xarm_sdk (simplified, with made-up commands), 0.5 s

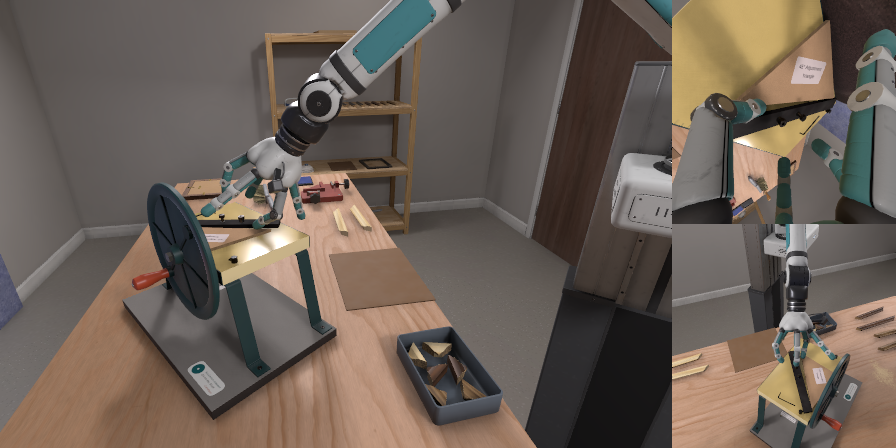R 379 -685 240, 23 -57 -79, -26 -82 51, 76, tips 0 -47 147, 112 -36 131, 26 37 147, -27 37 147, -113 -37 129. Camera 832 -150 498, -74 -53 -41, -58 82 -1
arm.set_servo_cartesian([379.1, -685.3, 239.5, 147.2, -19.9, -5.5])
arm.set_gripper_position(408)
arm.move_thumb(0.0, -47.0, 146.8)
arm.move_index(111.5, -36.0, 130.5)
arm.move_middle(26.5, 36.8, 146.8)
arm.move_ring(-26.6, 36.8, 146.8)
arm.move_little(-113.2, -36.9, 128.8)

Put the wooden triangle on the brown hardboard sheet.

arm.set_servo_cartesian([382.4, -696.4, 232.8, 148.5, -19.4, 10.2])
arm.set_gripper_position(406)
arm.move_thumb(0.0, -46.4, 146.9)
arm.move_index(113.2, -36.4, 128.8)
arm.move_middle(26.9, 36.4, 146.9)
arm.move_ring(-26.9, 36.3, 146.9)
arm.move_little(-113.2, -36.5, 128.8)
